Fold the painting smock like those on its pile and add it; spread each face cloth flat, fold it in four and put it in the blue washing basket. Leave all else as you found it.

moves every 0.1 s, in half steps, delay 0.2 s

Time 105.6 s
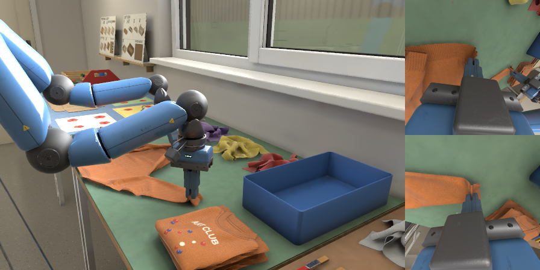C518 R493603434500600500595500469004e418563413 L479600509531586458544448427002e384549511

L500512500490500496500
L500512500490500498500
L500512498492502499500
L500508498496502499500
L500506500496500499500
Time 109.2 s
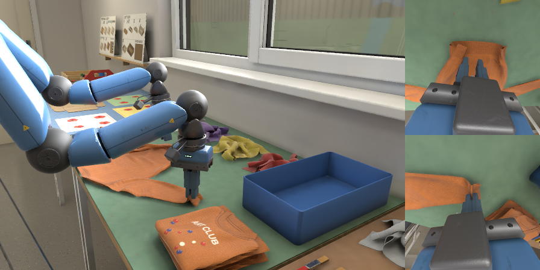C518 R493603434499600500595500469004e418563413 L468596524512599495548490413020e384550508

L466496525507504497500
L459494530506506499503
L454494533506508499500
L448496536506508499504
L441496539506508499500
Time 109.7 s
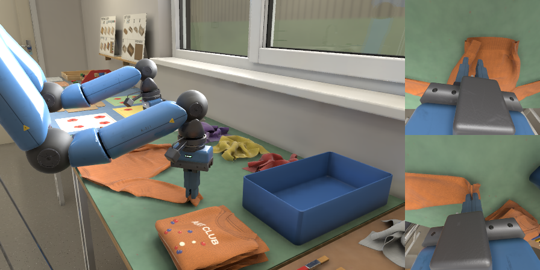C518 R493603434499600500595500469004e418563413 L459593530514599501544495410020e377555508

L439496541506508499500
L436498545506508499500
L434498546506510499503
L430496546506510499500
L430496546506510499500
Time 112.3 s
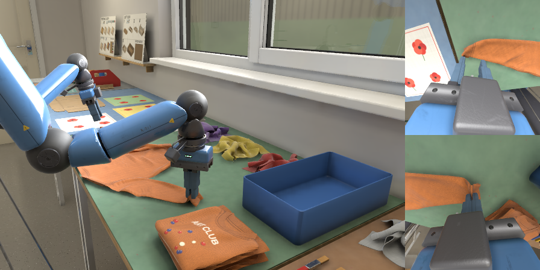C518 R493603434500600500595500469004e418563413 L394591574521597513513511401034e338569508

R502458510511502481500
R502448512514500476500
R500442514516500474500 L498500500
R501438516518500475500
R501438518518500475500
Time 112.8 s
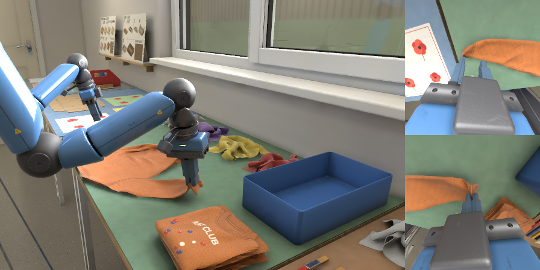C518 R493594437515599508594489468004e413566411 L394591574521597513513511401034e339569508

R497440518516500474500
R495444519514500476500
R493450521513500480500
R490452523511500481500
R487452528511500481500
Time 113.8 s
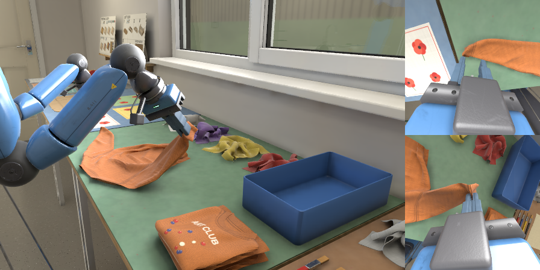C518 R488564450553578533583460461004e400569408 L393591574521597513513511401034e338569508

R474464547507500491500
R473468546505500493500
R470472548
R470476552
R469478556502498502500
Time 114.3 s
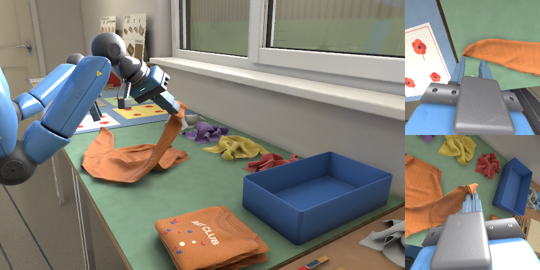C518 R481553463561569538578454458004e397569411 L393591574521597513513511401034e338569508

R466480560504498503500
R464484561504498503500
R462486563504498503500
R462488561504498503500
R462492561
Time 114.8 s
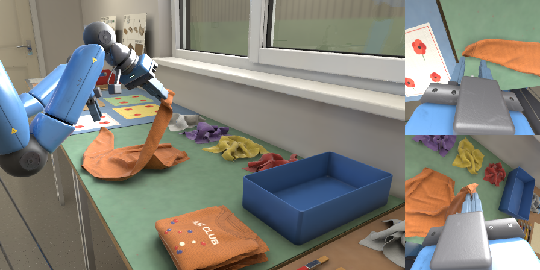C518 R472548479560569540579456458004e400568418 L393591574521597513513511401034e338569508

R464498559502498502500
R464506559
R462510561499498506500
R462514561497500508500
R464520559496500510500
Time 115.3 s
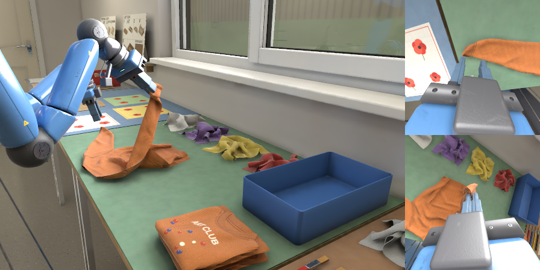C518 R462547496558570542581458458004e400566427 L393591574521597513513511401034e338569508

R464522559496498510500
R467522554495498509500
R468524550494500511500
R471526546494500511500
R473530544492498511500
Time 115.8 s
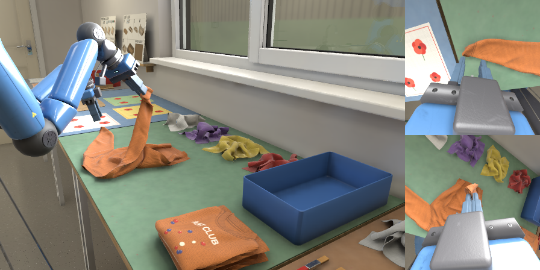C518 R452552512552576539584463460004e399563436 L393591574521597513513511401034e338569508

R473534542492498513500
R473536540492500515500
R476538537490500515500
R476542537490500515500
R479544533490500515500
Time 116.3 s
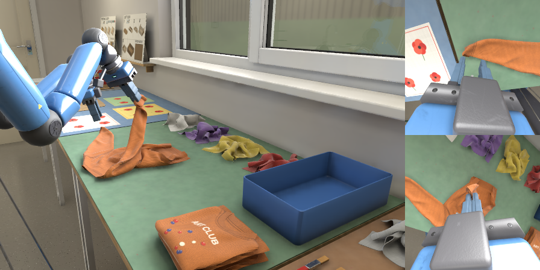C518 R444561524542585533588471463004e399559444 L393591574521597513513511401034e338569508

R481544531490498515500
R484542528490500513500
R484542524490500513500
R484544522490500511500
R485548520492500511500
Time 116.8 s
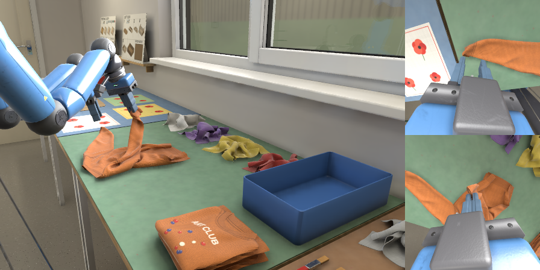C518 R439573534530592523591479465004e400555451 L393591574521597513513511401034e338569508

R487550520492500511500
R489552519490500511500
R489548517490500511500
R492544513493500509500
R495532509495500507500
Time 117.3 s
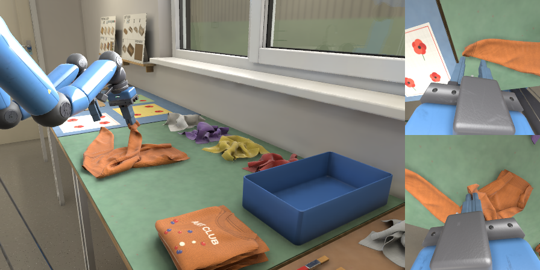C518 R435587539521597514593485467004e401551457 L393591574521597513513511401034e338569508

R495520503
R498508502500500502500
hold
hold
hold
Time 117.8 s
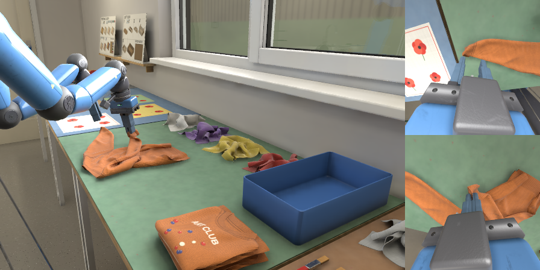C518 R433595542515598509594488468004e402548460 L393591574521597513513511401034e338569508

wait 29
R502496498500498500500
R505490497500496498500
R507484491500494498500
R512480488501494496500
R516478486501492494500
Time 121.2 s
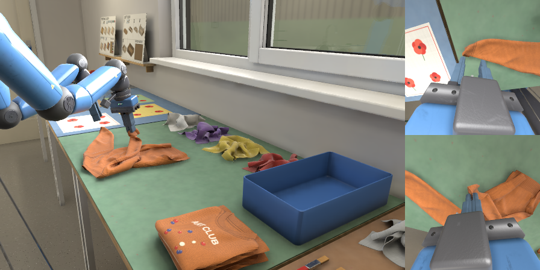C518 R434594541516598510594488469004e402548460 L393591574521597513513511401034e338569508

R517476482501490494500
R519476481501488496500
R521478479501488496500
R521482479499488496500
R521488481499488496500
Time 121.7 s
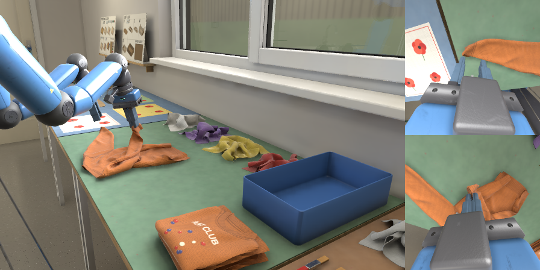C518 R438588537519597512596484477004e403551456 L393591574521597513513510401034e338569508

R521492481498488498500
R523496479496486499500
R528498478496484499500
R530498476494484499500
R530498476494484499500
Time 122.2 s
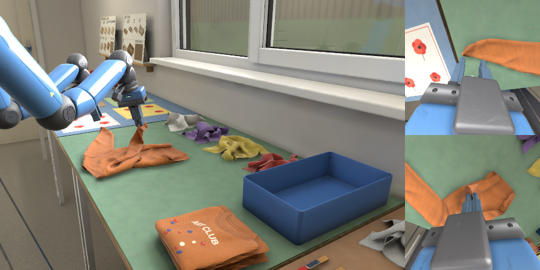C518 R445585531520597513598481491004e405552453 L393591574521597513513511401034e338569508

R532498477496484499500
R532498477496484499500
R530498478496482499500
R527498480496482499500
R527500480496484501500
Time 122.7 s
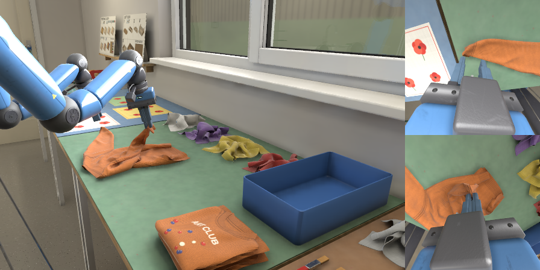C518 R454585524519598512598480507004e409553450 L393591574521597513513511401034e338569508

R527502482496484501500
R527506484496484501500
R525512484495482503500
R527516484495482505500
R527520484493482505500
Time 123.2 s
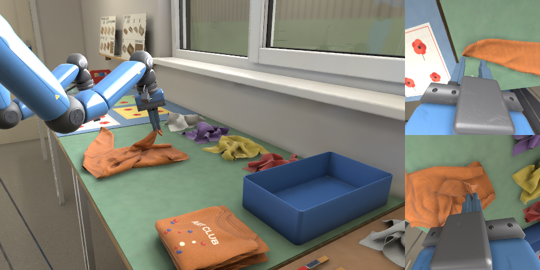C518 R461586519515598510596482523004e412553449 L393591574521597513513511401034e338569508

R527524484493482505500
R525528486495482505500
R525528486495482505500
R522526487493484503500
R520524489493486503500
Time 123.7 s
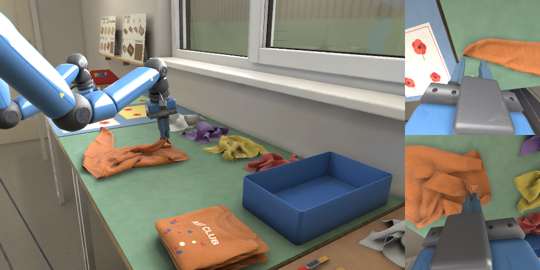C518 R468592516509599507591489539004e417551448 L393591574521597513513511401034e338569508

R516522490495488503500
R513518492497490504500
R511512494498492502500
R507508497498496502500
R502504498
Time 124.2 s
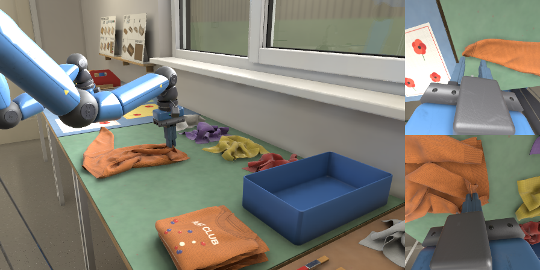C518 R473598513505600504586494551004e421549448 L393591574521597513513511401034e338569508

hold
hold
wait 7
R500500500500498500500
hold
hold
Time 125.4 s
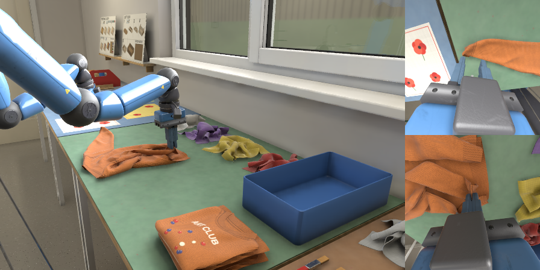C518 R474599512504600503585495552004e422549449 L393591574521597513513511401034e338569508

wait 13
R500496500
R500490500e500492500 L500500500e498492498
R500484500e500484500 Le497484495
R498478498e498476500 Le493478491
R498472498e498472500 Le493472491
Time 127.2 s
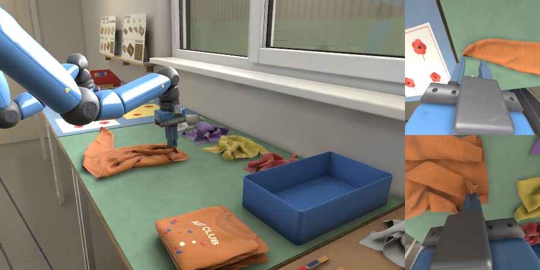C518 R474598512504600503585495553004e422548449 L393591574521597513513510401034e338568508

R500466500e500466500 Le492468489
R500464500e500462500 Le492466489
R500462500e500462500 L500502500e492462489
R500460500e500460500 Le493462491
R500462500e500462500 Le493462491
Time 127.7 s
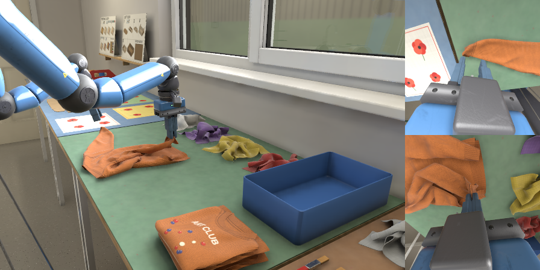C518 R474589512504600503585495553004e422540449 L393591574521597513513510401034e336560505

R498464500e500464500 Le495466493
R498468500e500468500 Le495468493
R500474500e500474500 L500498498e497474495
R500480500e500480500 Le498480498
R500484500e500486500 L500496500
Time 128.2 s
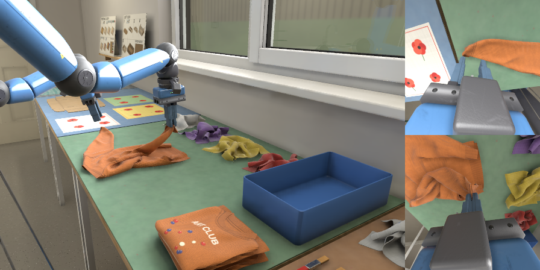C518 R474579512504600503585495553004e422529449 L393591574521597513513510401034e335550503

hold
hold
hold
hold
hold
L501500494
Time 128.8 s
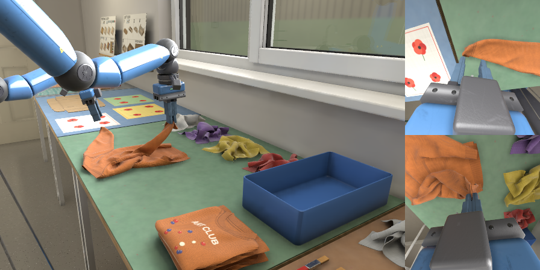C518 R474577512504600503585495553004e422526449 L393591574521597513513511401034e334547503

L502502486498498502500
L504502476497496504500
L505504466497496504500
L507506455495494503500
L508506449495492505500
L509506443495492505500
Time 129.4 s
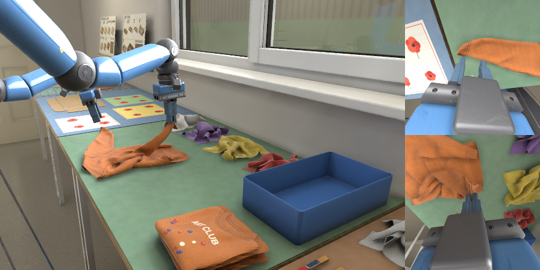C518 R474577512504600503585495553004e422526449 L394592569519598512515509402034e333548501

L512508439495490505500
L512508439493490505500
L512510437493490507500
L512510439493490507500
L511510443493492505500
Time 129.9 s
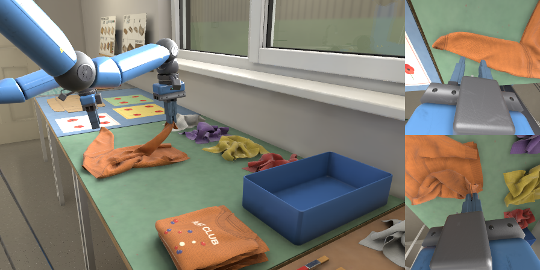C518 R474577512504600503585495553004e422526449 L397594553513599509523505403034e330548496

L510510449493492505500
L509512455495492505503
L508512463495494505500
L506512473495496503500
L505512483497496504500
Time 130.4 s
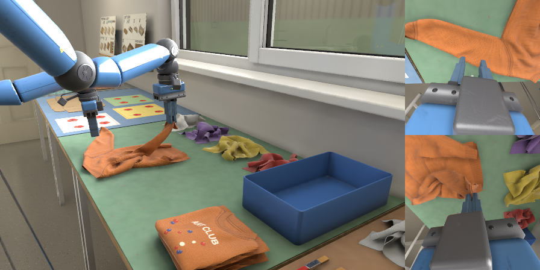C518 R474577512504600503585495553004e422526449 L400597538506600504531502405034e329548495

L504514486
L504516488498498502500
L504518490497498504500
L504518490497498504500
L503518492498498502500
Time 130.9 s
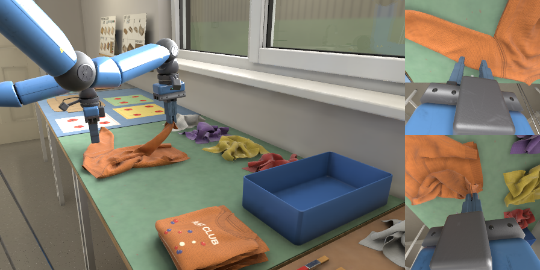C518 R474577512504600503585495553004e422526449 L402601533503600502534501406037e329548495

L503518494498498502500
L503516494
L503510496
L500506498
hold
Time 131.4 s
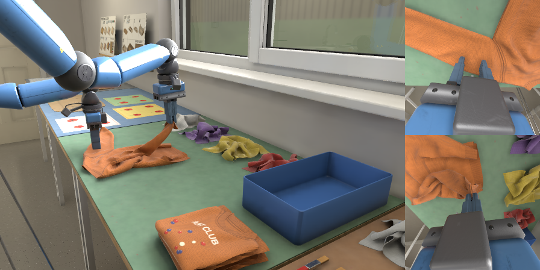C518 R474577512504600503585495553004e422526449 L403606531500600500536500407037e331548496

hold
L500500498
hold
hold
L500500500500498502497
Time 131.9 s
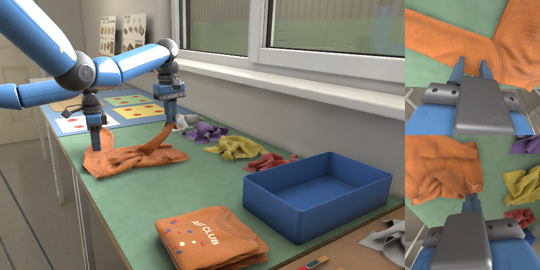C518 R474577512504600503585495553004e422526449 L403607530500600500536500407037e331548495

L500502500500498502509
L500502500500500500500
L498502500500500498490
hold
L500502500500500500500
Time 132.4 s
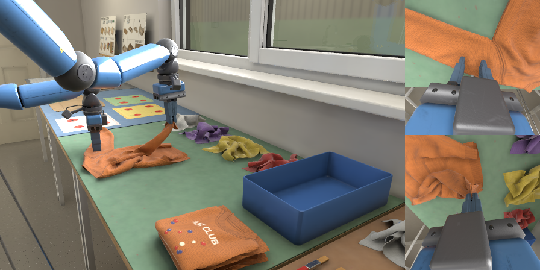C518 R474577512504600503585495553004e422526449 L403608530500600500537500407034e331548496

hold
L500502500
L500504500
L500504500500500500494
hold
hold
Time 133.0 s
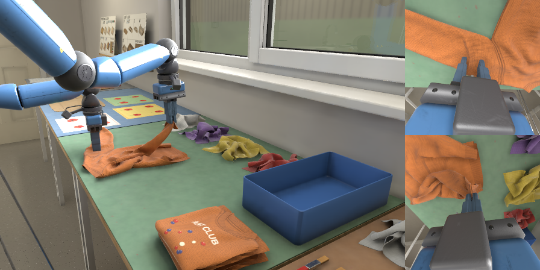C518 R474577512504600503585495553004e422526449 L403608530500600500537500407027e331548496

hold
L500504500500500500492
hold
hold
hold
L498502500500500500494
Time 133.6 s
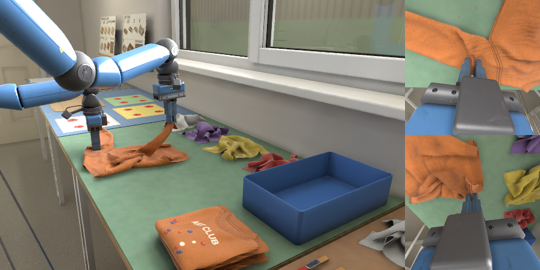C518 R474577512504600503585495553004e422526449 L403608530500600500537500407014e331548496

hold
L500504500500500500495
hold
hold
hold
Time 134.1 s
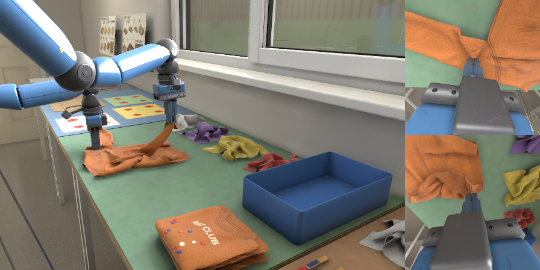C518 R474577512504600503585495553004e422526449 L403608530500600500537500407004e331548495

hold
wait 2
R501496494500502498500
R502492486503504496500 L500502500
R502488474505506497500 L500500500
R502484464505510495500 L500498500
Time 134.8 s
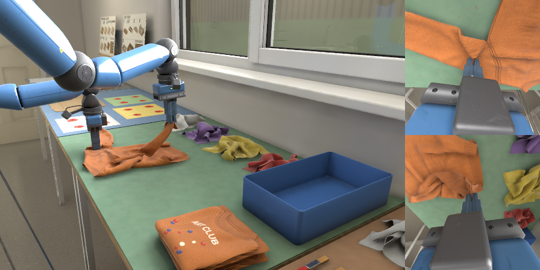C518 R474577512505600503585494552004e422527448 L403608530500600500537500407004e331548495

R503480456507512493500 L500496500
R504476450507514491500 L498494500
R503476444507516491500
R503478440507516491500
R505480440507518493500 L500498500
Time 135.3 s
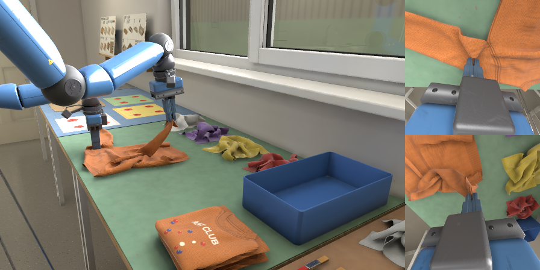C518 R475572502512599508589486543004e417534439 L403607530500600500537500407004e331548495

R507482440507518493500
R507486444505516495500 L498498500
R508492447504516499500 L498498500
R510498449504516501500 L498498500
R509502453502516500500 L498498500
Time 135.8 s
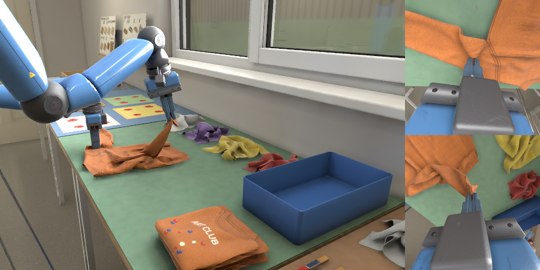C518 R476566485520597513594477527004e411541427 L402607530500600500537500407004e330548495

R509506453502516502500 L498498500
R510508451501516504500 L498498500
R510512449501516504500
R512514449502516502500 L496500499
R512516449502518502500
